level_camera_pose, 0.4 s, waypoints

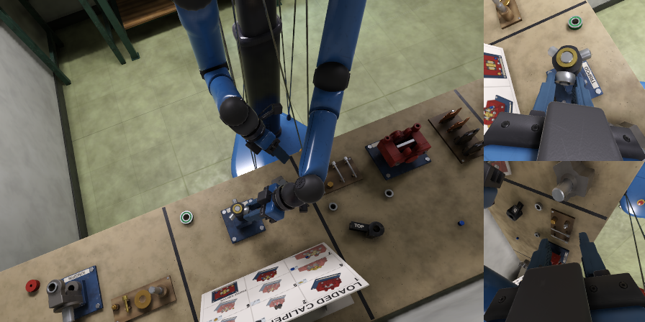R 15 883 409, 50 84 -18, -56 48 68, 45. L -78 933 247, -73 68 -7, 15 26 95, 29. Base. Camera 1071, -10 91 40, 99 11 0
R504721352550584482444548568045 L481733312427568493515526595029 B500500500

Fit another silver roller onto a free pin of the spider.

R503721352550584482444548568045 L480733312427568493515526595043
